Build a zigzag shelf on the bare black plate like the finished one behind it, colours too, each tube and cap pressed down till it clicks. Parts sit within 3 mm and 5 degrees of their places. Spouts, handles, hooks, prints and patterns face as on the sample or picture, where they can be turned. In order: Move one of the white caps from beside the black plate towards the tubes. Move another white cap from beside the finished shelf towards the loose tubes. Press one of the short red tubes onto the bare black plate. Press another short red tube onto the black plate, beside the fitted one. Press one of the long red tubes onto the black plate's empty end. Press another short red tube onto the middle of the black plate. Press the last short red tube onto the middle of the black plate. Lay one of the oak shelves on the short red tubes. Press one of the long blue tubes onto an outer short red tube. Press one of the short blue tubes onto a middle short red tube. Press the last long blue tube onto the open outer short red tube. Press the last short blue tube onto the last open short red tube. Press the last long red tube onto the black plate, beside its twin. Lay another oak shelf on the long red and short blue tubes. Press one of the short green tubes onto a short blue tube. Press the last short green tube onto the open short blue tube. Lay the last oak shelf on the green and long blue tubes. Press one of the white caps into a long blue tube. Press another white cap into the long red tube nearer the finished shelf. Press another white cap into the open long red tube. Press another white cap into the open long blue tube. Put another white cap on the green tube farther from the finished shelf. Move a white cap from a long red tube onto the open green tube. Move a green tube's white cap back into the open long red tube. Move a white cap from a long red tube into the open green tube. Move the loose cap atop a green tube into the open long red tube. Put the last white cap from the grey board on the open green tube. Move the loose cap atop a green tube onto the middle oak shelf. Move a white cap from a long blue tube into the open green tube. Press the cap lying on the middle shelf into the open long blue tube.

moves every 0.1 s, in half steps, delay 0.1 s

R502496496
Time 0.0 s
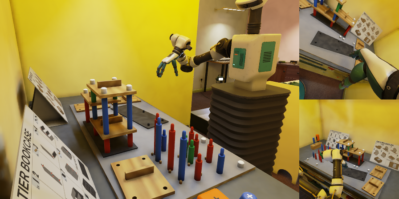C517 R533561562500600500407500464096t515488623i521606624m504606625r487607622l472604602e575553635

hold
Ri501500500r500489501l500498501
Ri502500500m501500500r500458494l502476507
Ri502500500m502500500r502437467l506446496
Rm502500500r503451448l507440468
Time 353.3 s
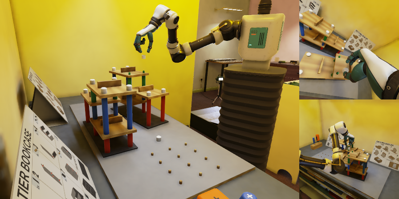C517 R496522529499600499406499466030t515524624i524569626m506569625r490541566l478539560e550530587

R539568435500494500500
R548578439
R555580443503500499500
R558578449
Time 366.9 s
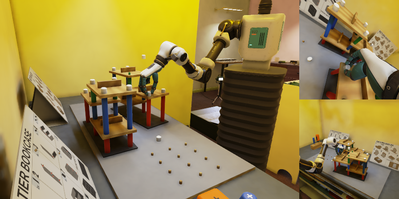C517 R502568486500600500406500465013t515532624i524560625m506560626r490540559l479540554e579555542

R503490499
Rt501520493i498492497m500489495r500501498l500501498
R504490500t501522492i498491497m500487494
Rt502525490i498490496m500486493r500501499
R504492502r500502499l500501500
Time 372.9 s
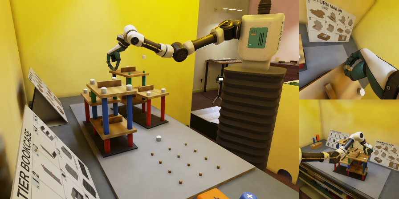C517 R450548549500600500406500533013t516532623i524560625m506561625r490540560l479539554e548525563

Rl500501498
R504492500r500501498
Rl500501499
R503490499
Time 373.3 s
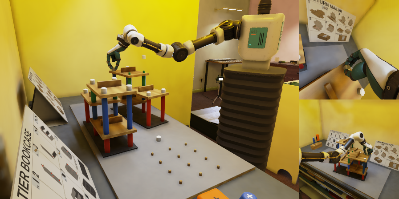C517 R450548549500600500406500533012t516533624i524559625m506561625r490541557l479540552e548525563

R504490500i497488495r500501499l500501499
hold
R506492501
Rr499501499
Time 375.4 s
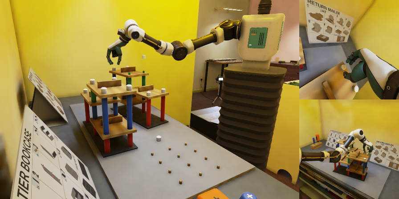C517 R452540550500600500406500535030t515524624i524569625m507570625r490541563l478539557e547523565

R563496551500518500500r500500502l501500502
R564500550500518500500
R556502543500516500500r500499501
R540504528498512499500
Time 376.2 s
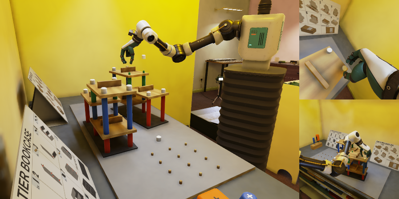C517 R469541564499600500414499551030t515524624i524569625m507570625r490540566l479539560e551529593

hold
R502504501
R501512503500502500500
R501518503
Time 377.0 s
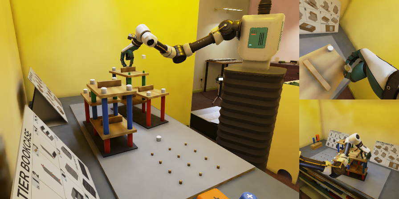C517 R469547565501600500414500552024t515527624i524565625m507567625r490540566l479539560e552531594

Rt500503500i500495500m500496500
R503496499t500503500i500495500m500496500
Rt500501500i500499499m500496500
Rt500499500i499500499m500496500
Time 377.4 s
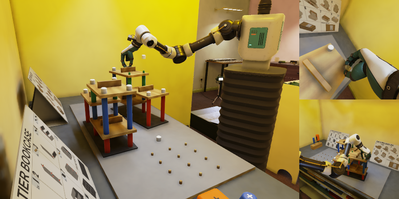C517 R469548565501600500414500552017t515530624i524561626m507562625r490540566l479539560e552531594

Rt500501500i499498500m500501500
Rt500510498i499494499m499497499r500500499l500500499
Rt501518495i499490497m499494497r500500497l500500497
Rt501516495l501500497
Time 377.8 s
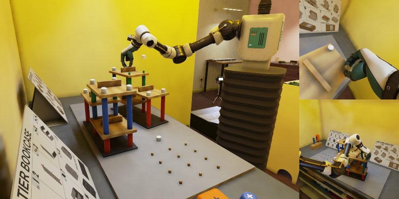C517 R468548565501600500414500552015t515530624i524560626m506561625r490540566l479539560e552531594

Rt502517495i498490497m500493497r500500497
Rm500493497r500500497l501501497
Rt501517494
Rt501518494i498490496m500492497r500500497l500500498
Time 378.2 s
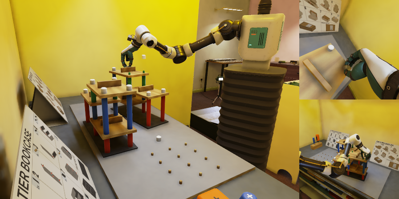C517 R468548565501600500414501552013t515532624i524559626m506560625r490540561l479539555e552531594

R503494499i498489496r500501497l500500498
R502492501t501519493m500492496l500500498
R503492499r500501498l500501498
Rt502521493i498488496m499491496r500501498
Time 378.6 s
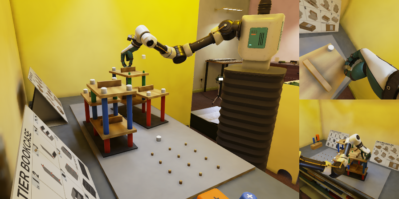C517 R468548565501600500414501552013t515532624i524559626m506560625r490541558l479540553e552531594

R505492498t502523491i497487495m499490495l500501499
Rr500501499l500501499
R504492500t502523491r500501499l500501499
R504492502r499501499
hold
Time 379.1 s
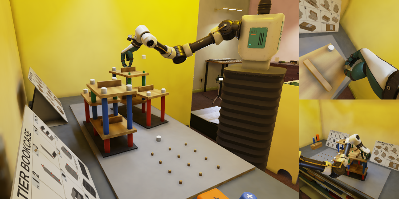C517 R468548565501600500414501552012t515532624i524559626m506560625r490542556l478541551e552531594

hold
hold
R503494499t501512497i499493498m500495498
R504498500t500501500i500499500m500499500
R504498500t500498500i500502500m500502500
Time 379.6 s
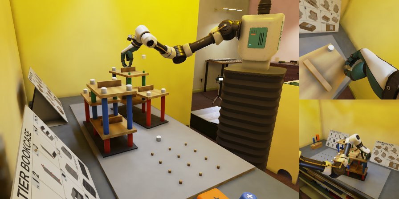C517 R468548565501600500414500552013t515532624i524559626m506560625r490542556l478541551e552531594

Rt500497500i500504500m500504500
Rt500493500i500510500m500509500r500499502l500499501
R503494499i500510499r501497503l501497503
R502486501t500497500i500505499m500504500r500499506l501498505
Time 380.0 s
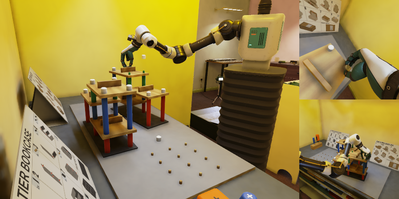C517 R468548565500600500414500552022t515527624i524565626m506565625r490542556l478541551e552531594

R503474499r500499504l501499503
R506460489500498500500i500499500r500500503l500500502
R509450475499494502500r500500502l500501503
R514458447500490500500r500500502
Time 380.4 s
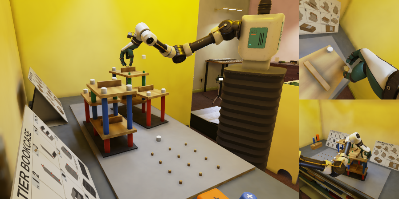C517 R469543564501600500414501551030t515524624i524570625m506569625r490540562l478539556e551530592

R521470421500486500500r500500502l500500503
R526486399500482500500r500500502
R527496392500480500500r500500502l501500501
R530504391500480500500l501500501
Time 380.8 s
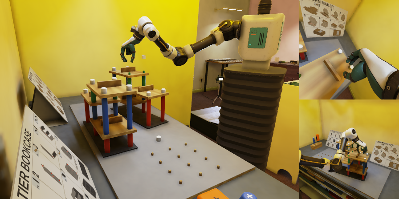C517 R472537549500600500409501542030t515524624i524569625m506569625r490540564l478539559e551533575

R532508395500480500500r500500501
R540512399501480498500
R548518403503482499500
R563526414502482501500
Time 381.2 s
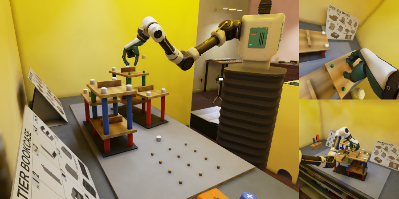C517 R479540526501600500404501528030t515524624i524569625m506569625r490540566l479539560e556538556

R576534429500484500500
R587540446500486500500
R592544458499486502500
R597548465499486502500
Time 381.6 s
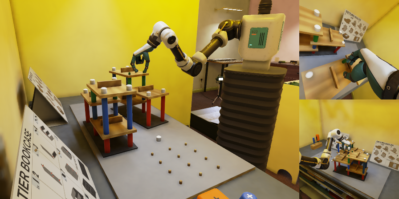C517 R494547510501600501401500517030t515524624i524569625m506569625r490540566l479539560e567546546

R597546470500488500500
R588540474498490499500
R575536478498490499500
R552524487
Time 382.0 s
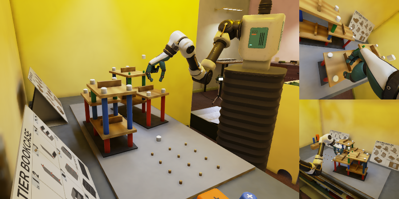C517 R513557504499600501400499508030t515524624i524569625m506569625r490540566l479539560e584558544

R533514493501496498500
R517506498
hold
R503496499
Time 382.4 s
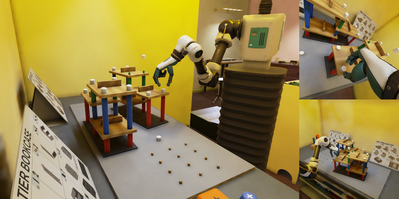C517 R521561502500600501400500504030t515524624i524569625m506569625r490540566l479539560e591562543

hold
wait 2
R504502500
R503510499497498501500
R503516499
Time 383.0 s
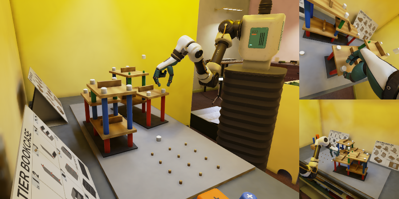C517 R521562501500600501400500504030t515524624i524569625m506569625r490540566l479539560e591562543

R504516500
R504518500
R503518499
R503518499
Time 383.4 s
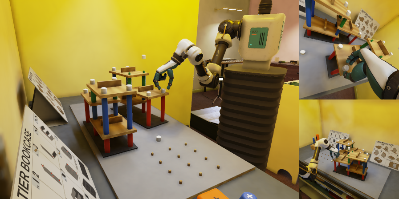C517 R521566501500600500400500503030t515524624i524569625m506569625r490540566l479539560e593564546

R503512499
R504504502
R504498502
hold
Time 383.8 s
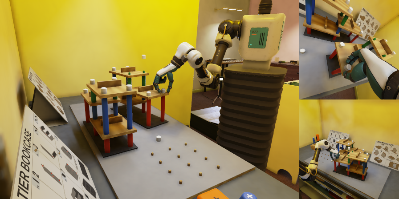C517 R521569501500600500400500503030t515524624i524569625m506569625r490540566l479539560e594565547

Rt500505500i500496500m500496500
R503498499
Rt500505500i500496500m501496500
Rt500505500i500496500m501496500
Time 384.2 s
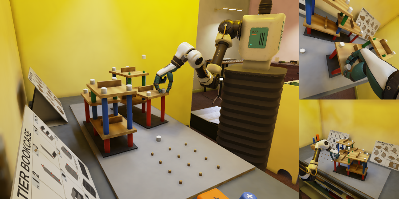C517 R521569501500600500400500503023t515528625i524566625m506566625r490540566l479539560e594565547

Rt500505500i500496500m500496500
Rt500505500i500496500m500495500
Rt500506500i500496500m500501500
Rt500501499i500495500
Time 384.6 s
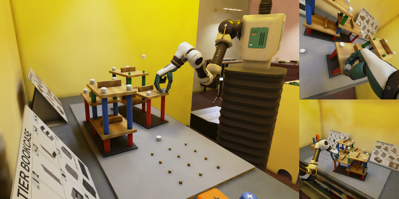C517 R521569501500600499400500503015t515531625i524561625m507563626r490540566l479539560e594565547

Rt500508497i499497499m500495498l500500499
Rt502522492i498491497m499488496r500501498l500500498
Rt503527489i498488495m499486494r500500497l501500497
Rm499488495r500500497
Rt502525490r500500497l501500497
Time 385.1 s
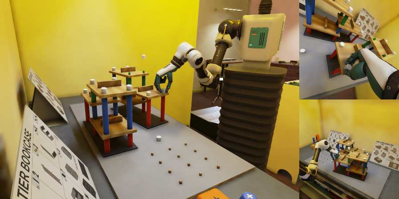C517 R521569501500600500400500503012t515534624i524560625m506562625r490540564l479539558e594565547

Rm499487495r500500497
Ri497489496r500500497l500500498
Rr500500497l500500498
hold
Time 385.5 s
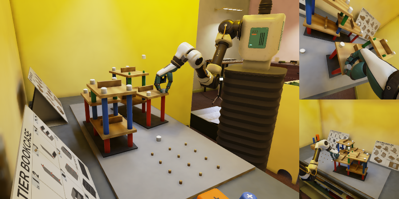C517 R521569501500600500400500503011t516534624i524560625m506562625r490540561l479539555e594565547

Rt502526489i498488495m500487494r500501497l500501498
Rt503530487i498486494m500485493l500501498
Rt503528488i498487495m500486493
R504498502498500499500t502525490i498489496m499488494r499501499l500501499
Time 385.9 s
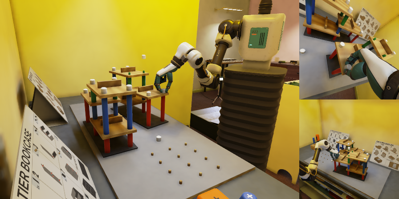C517 R521569501500600500400500503011t516534624i524559625m506561625r490541557l479540552e594565547

R503496504492500498500l500501499
R503496504483500498500r500501499
R502496505477500497500m500488495r500502499l500501499
R501494507474500493500
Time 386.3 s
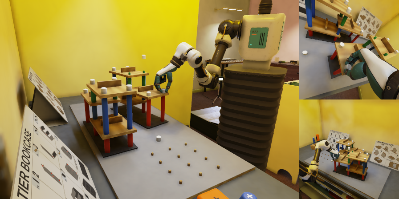C517 R521569501502600491400502503011t516534624i524559625m505561624r490542556l478541551e593566550

R501494507474500493500t502527489i497488495m500488495
R502494505473500495500t502530487i497487495m499486495
R503494506475500496500t502534484i497485494m499486494
R503494506476500494500t502536482m500485494
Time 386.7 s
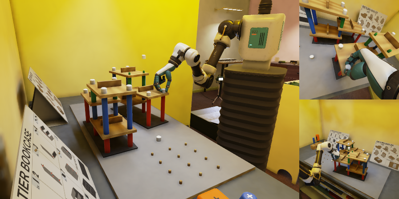C517 R521569502506596473400506502011t516533625i524559625m505560623r490543556l478542551e589567561

R503494506479500493500
R503496504482500495500t503535483i497485493
R502498501490500497500
hold
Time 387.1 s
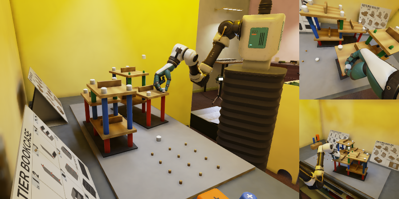C517 R521568502509592461401510501011t515535624i524559625m506562624r490543556l478542551e585567572

hold
R504494497508500502500t503532485i497485494
R504490497518500505500t503529487i497486494m499485494
R504486493524500506500t502527489i497487495m499486494
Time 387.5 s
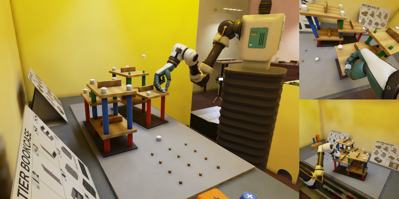C517 R521568502508593464400510502011t515535624i524559625m507562625r490543556l478542551e586567571

R504482493529500506500t502525489i497488495m499487494
R504482493532500508500t503524491i498489496
R504484493534500509500t503523491m500487495
R505484494530500507500
